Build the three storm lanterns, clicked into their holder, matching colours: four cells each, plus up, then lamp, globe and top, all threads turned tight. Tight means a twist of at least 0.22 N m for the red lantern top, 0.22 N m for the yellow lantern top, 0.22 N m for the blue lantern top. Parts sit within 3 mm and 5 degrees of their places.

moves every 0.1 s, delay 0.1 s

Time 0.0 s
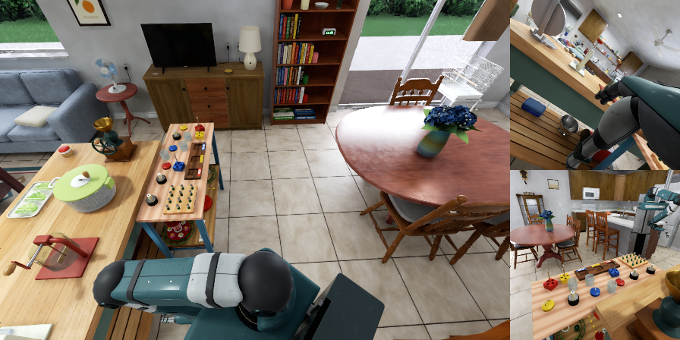C547 R426731283453588499412453509096t515488623i521606624m504606625e414635288 E450547

hold
R498496501500500499500
R494489504500501498500
R486477507500502495500
R478464510500503492500
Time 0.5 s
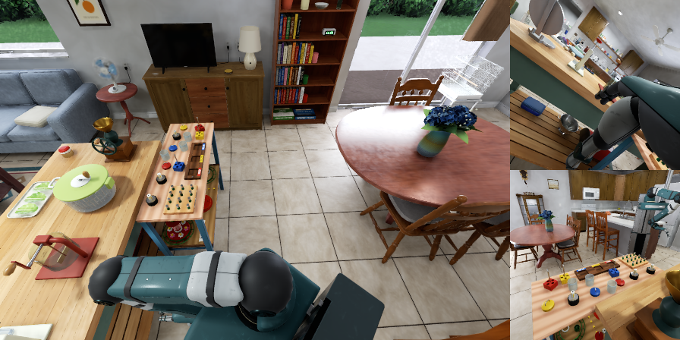C546 R424728284455589500411455510096t515488623i521606624m504606625e413631289 E450547

R473455510500502490500
R476460508500501491500
R487478504500500495500
R496493501
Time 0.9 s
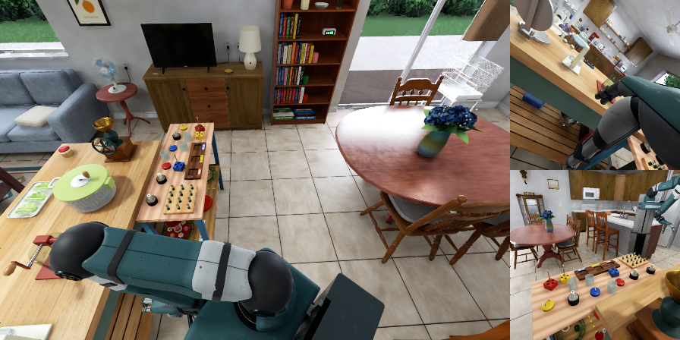C547 R414711288467594501406467512096t515488623i521606624m504606625e415594292 E450547

R499499500500500500500
hold
hold
R497499501500500500500
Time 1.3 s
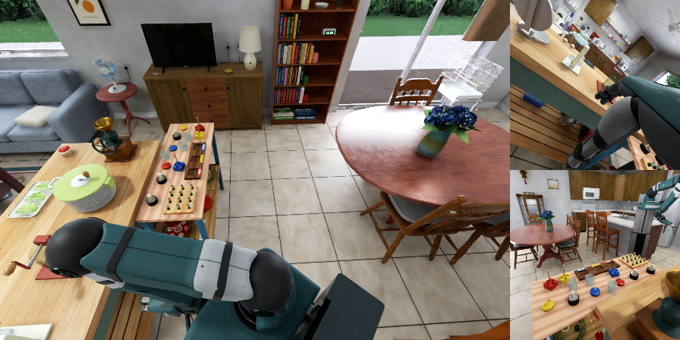C547 R414711288467594501406467512096t515488623i521606624m504606625e416593292 E450547

R492497501500500498500
R483492501500500496500
R474486502500499494500
R469479503500499493500
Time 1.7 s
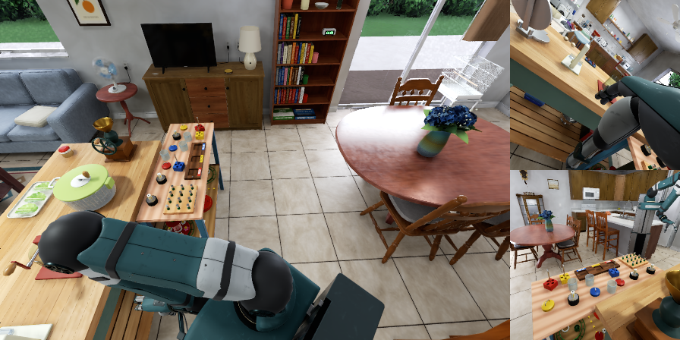C547 R409708288471596501405471512096t515488623i521606624m504606625e418587291 E450547

R468472503500499492500
R470466502500499491500
R474461501500499491500
R479456501500499491500
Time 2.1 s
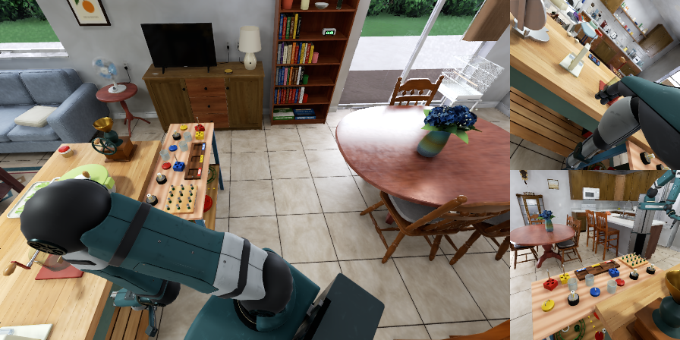C547 R396696289483599501402483511096t515488623i521606624m504606625e431563290 E450547

R485453501500499491500
R490454500500499492500
R495458500499500493500
R498468500499500495500
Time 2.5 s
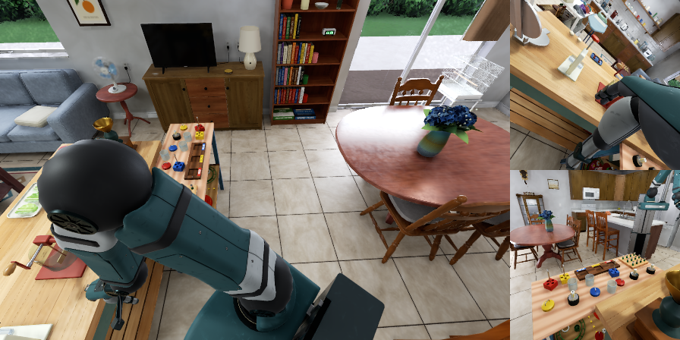C547 R390676289495600500401495509096t515488623i521606624m504606625e451544288 E450547

R500480500500499497500
R500490500500499498500
hold
R500500500
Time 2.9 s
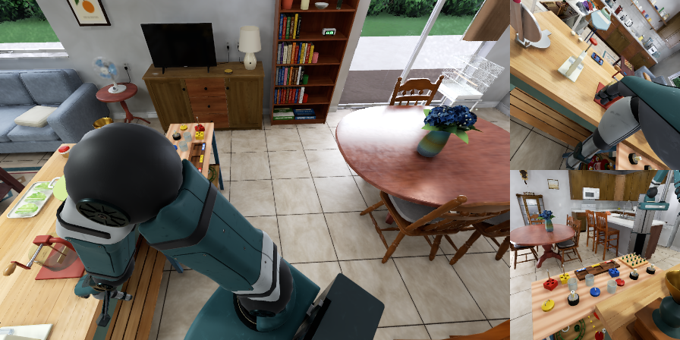C547 R390668289499600500400499509096t515488623i521606624m504606625e462538287 E450547

hold
hold
B500500497
B500500490
B500500480
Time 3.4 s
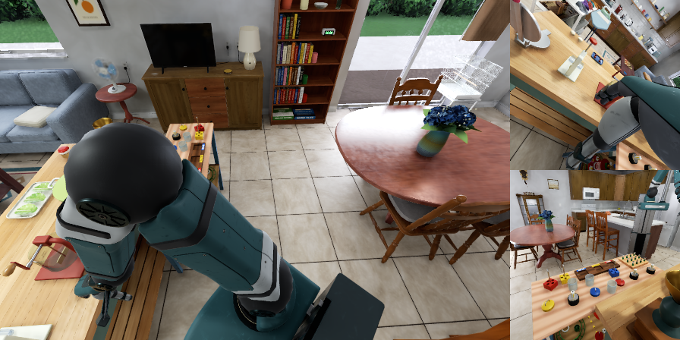C546 R390668289500600500400499509096t515488623i521606624m504606625e462538287 E450547

B500500470
B500500461
R500500501 B500500453
B500500445
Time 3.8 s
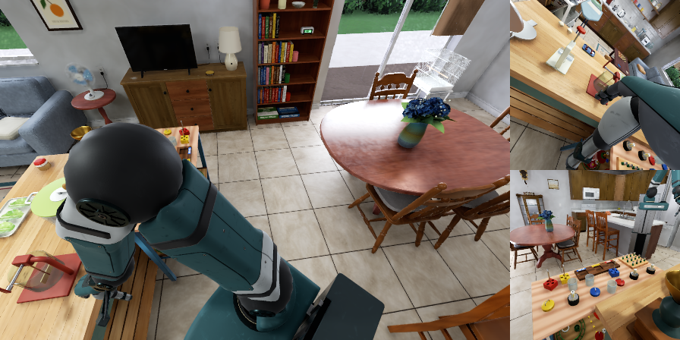C547 R390668289500600500400500509096t515488623i521606624m504606625e462538286 E450547

B500500438
B500500432
R501499501 B500500427
R501499501500500500500 B500500424
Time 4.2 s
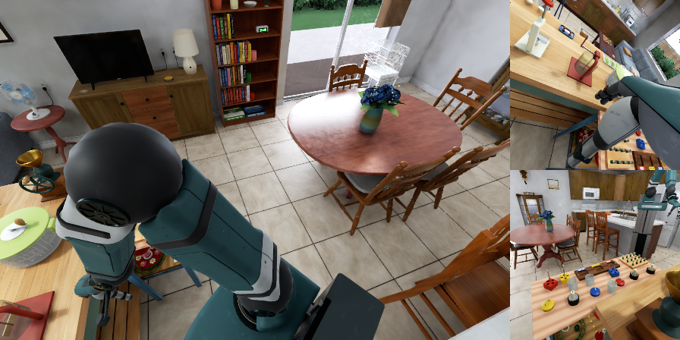C547 R390668289500600500400500509096t515488623i521606624m504606625e462538285 E450547

R500500501 B500500422
B500500420
B500500419
B500500421
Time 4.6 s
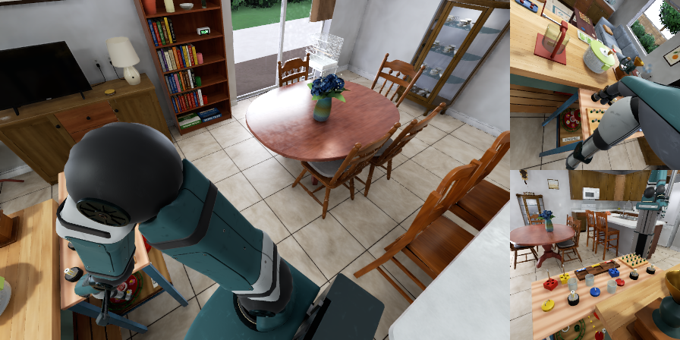C547 R390668290500600500400500509096t515488623i521606624m504606625e462538285 E450547

B500500424
B500500428
B500500432
B500500437
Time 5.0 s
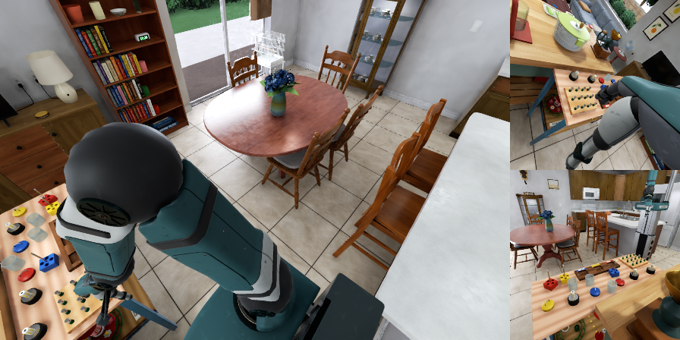C547 R390668289500600500400500509096t515488623i521606624m504606625e462538285 E450547

B500500445
B500500453
B500500461
R500500499 B500500470
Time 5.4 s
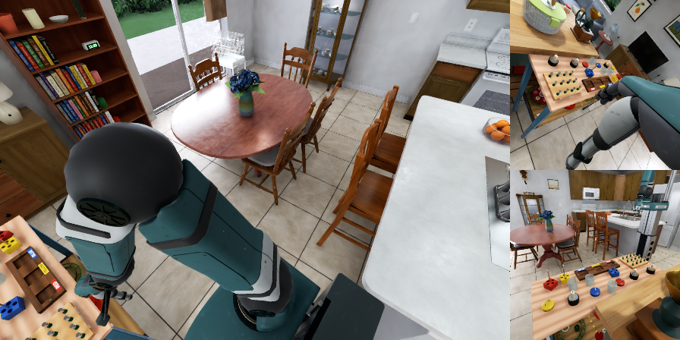C547 R390668289500600500400500509096t515488623i521606624m504606625e462538286 E450547

B500500479
B500500489
B502500497
B507500501
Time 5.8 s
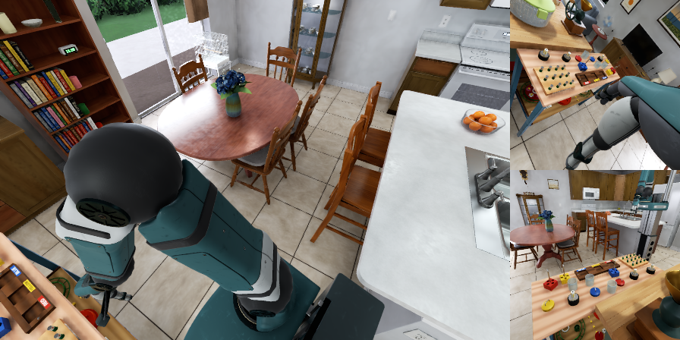C547 R390668289500600500400500509096t515488623i521606624m504606625e462538286 E450547

R500500500 B514500503
B521500503
B529500504
B536500505
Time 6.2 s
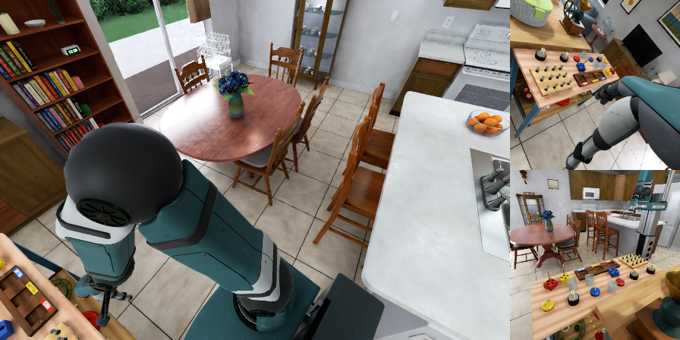C546 R390668289499600500400499509096t515488623i521606624m504606625e463538286 E450547

B542500506
B548500507
B553500507
B558501508
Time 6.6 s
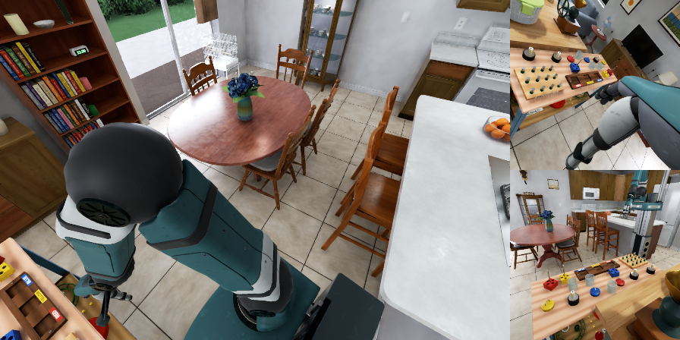C546 R390668289499600500400499509096t515488623i521606624m504606625e464538285 E450547

B562501509
B566501508
B568500507
B570500508
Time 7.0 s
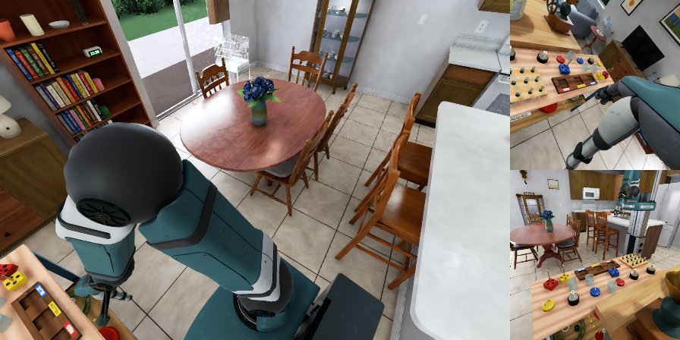C546 R390668289499600500400499509096t515488623i521606624m504606625e465538284 E450547

B571501509
B572501510
B571501508
B570501508
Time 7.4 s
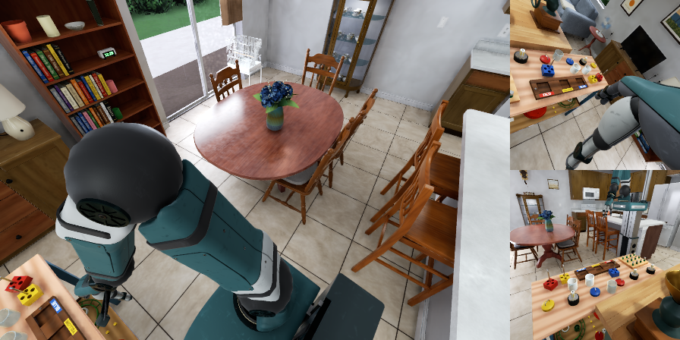C547 R390668289500600500400500509096t515488623i521606624m504606625e465538284 E450547

B568501508
B565500507
B561500507
B557500508
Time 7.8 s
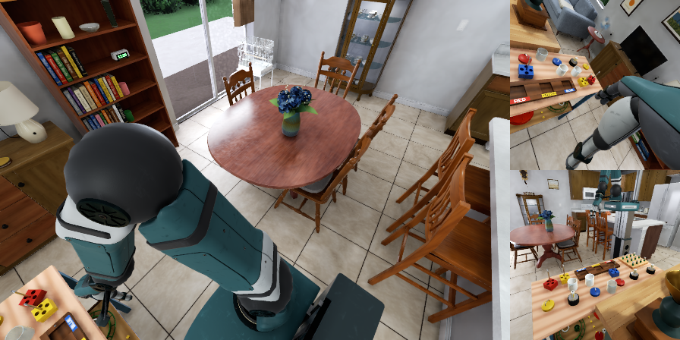C547 R390668289500600500400500509096t515488623i521606624m504606625e465538284 E450547

B552500508
B547500506
B541500506
B535500505
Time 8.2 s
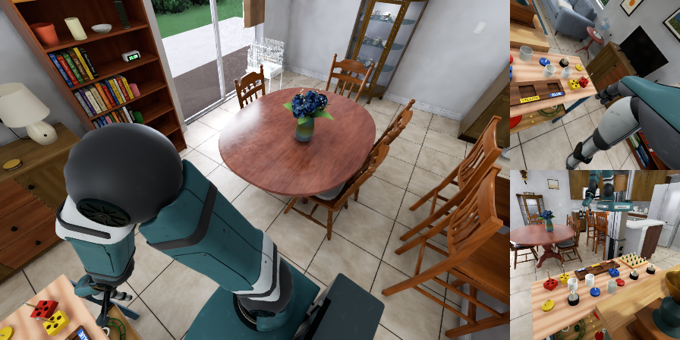C547 R390668289500600500400500509096t515488623i521606624m504606625e464538285 E450547

B528500504
B521500503
B513500502
B506500501
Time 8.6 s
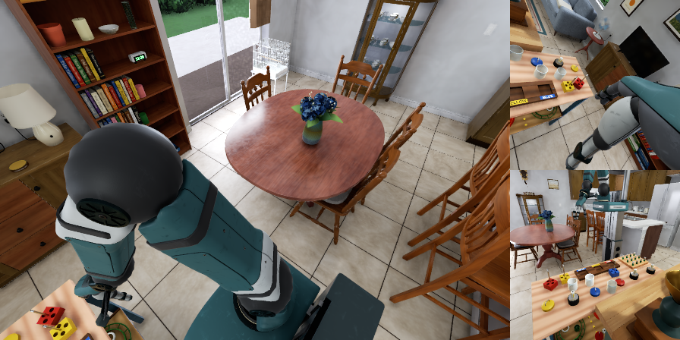C547 R390668289500600500400500509096t515488623i521606624m504606625e463538286 E450547

hold
hold
hold
hold
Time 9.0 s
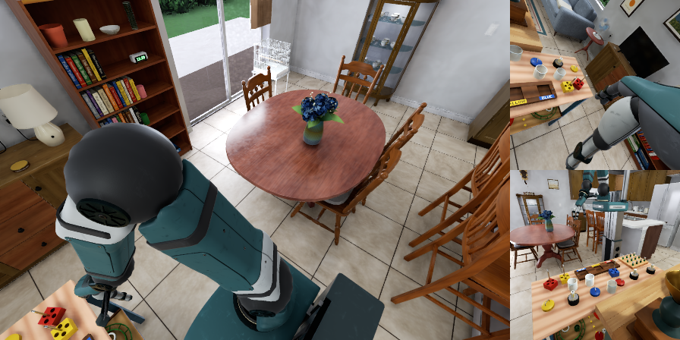C546 R390668289500600500400499509096t515488623i521606624m504606625e462538287 E450547

hold
R500502500
R500507500e500507500
R500513500e501514500
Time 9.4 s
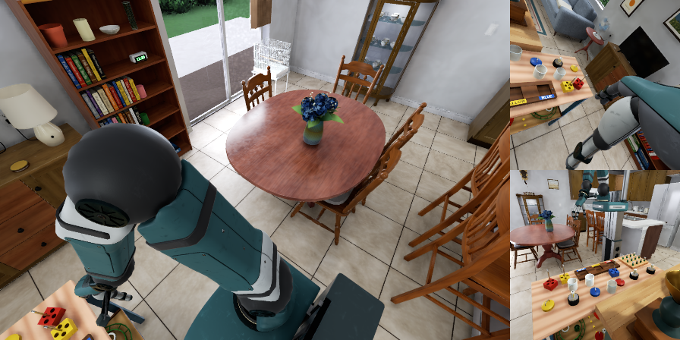C546 R390668289499600500400499509096t515488623i521606624m504606625e462538287 E450547

R500518500e501518500
R500522500e498521500
R501525500e496523500
R500524500e496522500
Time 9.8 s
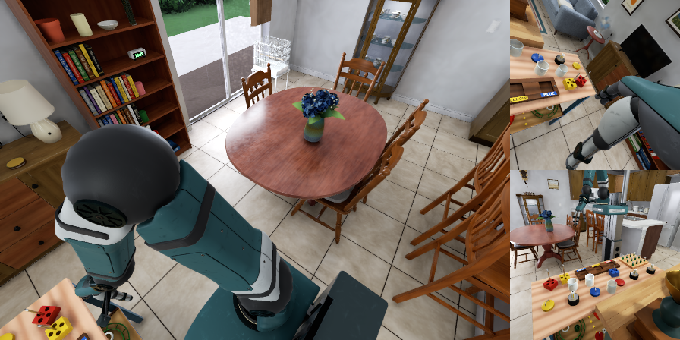C547 R390669289500600500400500509096t515488623i521606624m504606625e461539287 E450547

R500520500e499520500
R500519500e501519500
R500520500e501520500
R500520500e501521500
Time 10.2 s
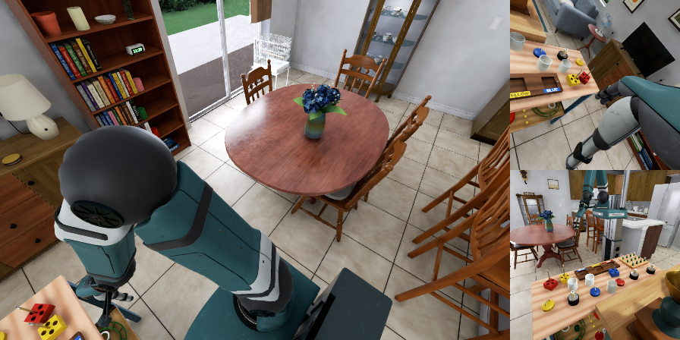C547 R390670289500600500400500509096t515488623i521606624m504606625e460539287 E450547

R500520500e501520500
R500521500e500521500
R500521500e500521500
R500520500e501520500
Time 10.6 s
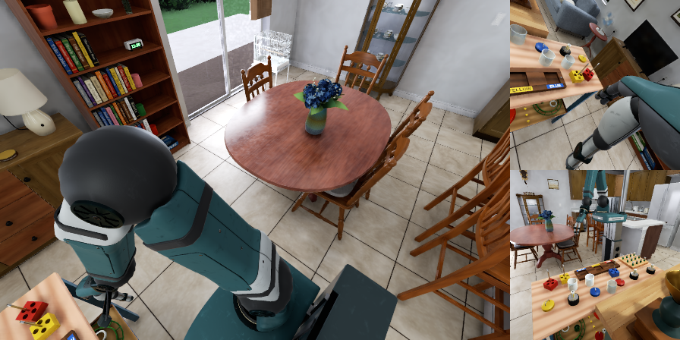C547 R390670289500600500400500509096t515488623i521606624m504606625e460538287 E450547

R500520500e500520500
R501520500e500520500
R500520500e501520500
R500521500e500521500
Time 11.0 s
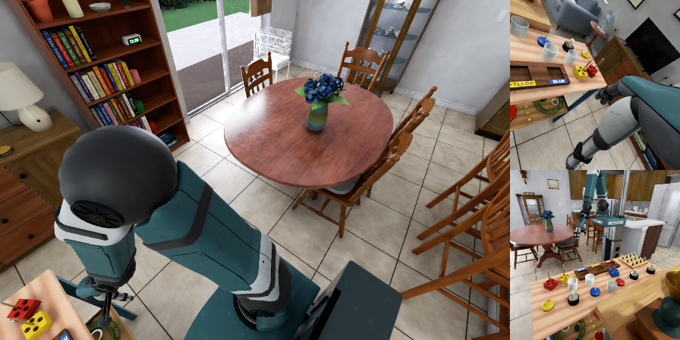C547 R390670289500600500400500509096t515488623i521606624m504606625e460539287 E450547

R500519500e501520500
R500515501e505518500
R500510501e506513500
Re504506500
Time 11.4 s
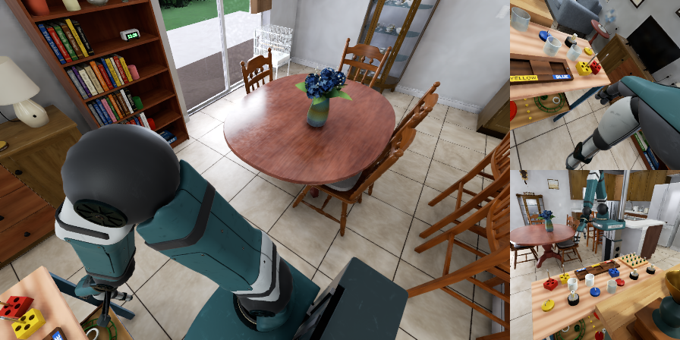C547 R390668289499600500400499509096t515488623i521606624m504606625e461538287 E450547

hold
hold
hold
hold
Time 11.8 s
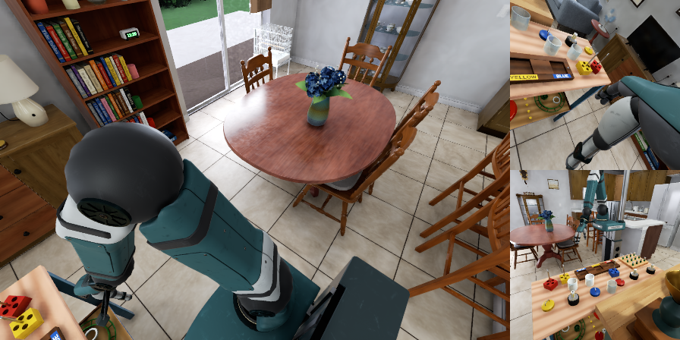C547 R390668289500600500400500509096t515488623i521606624m504606625e462538287 E450547

E506501
E523502
E548505
E578508
E606510
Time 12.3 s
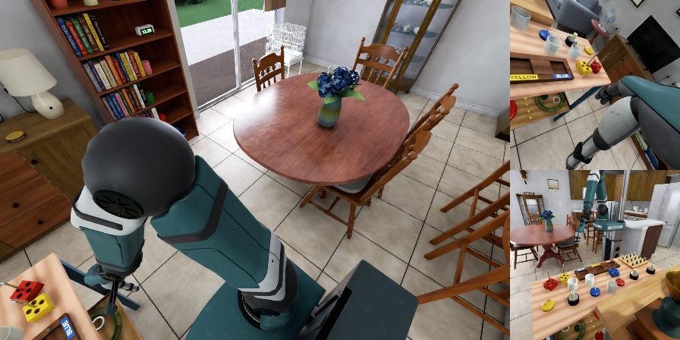C547 R395668298500600500401500517096t515488623i521606624m504606625e467538289 E454548

E631513
E649515
E661516
E665516
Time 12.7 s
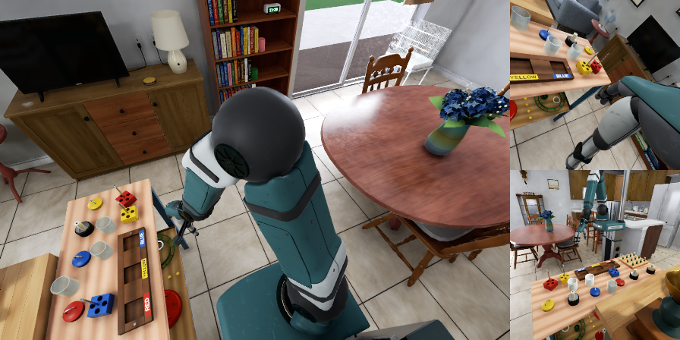C550 R441667338500600500423500563096t515488623i521606624m504606625e499537295 E484551

E662516
E651515
E634513
E610511
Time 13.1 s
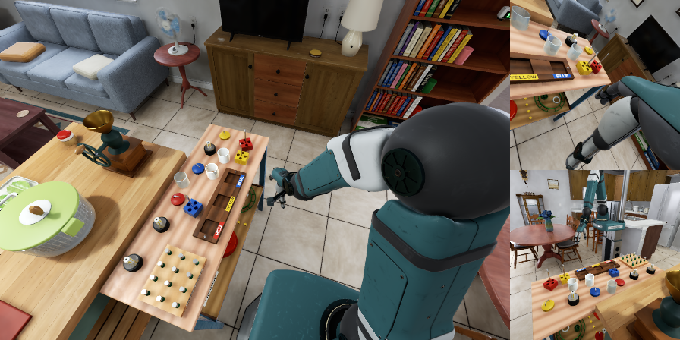C554 R522665347500600500482500598096t515488623i521606624m504606625e538536277 E525555

E582508
E550505
hold
hold
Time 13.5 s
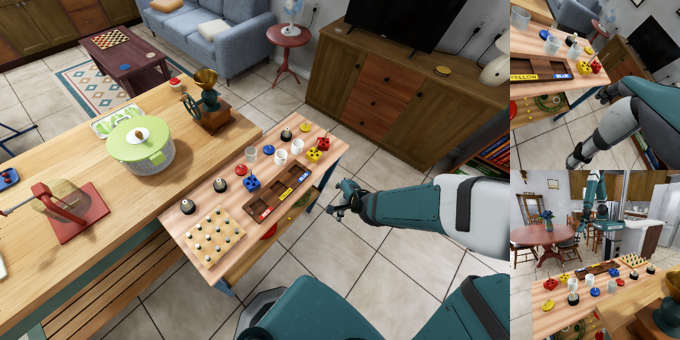C556 R565665327500600500523500597096t515488623i521606624m504606625e552535256 E548557

hold
hold
hold
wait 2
R500504500e500504500
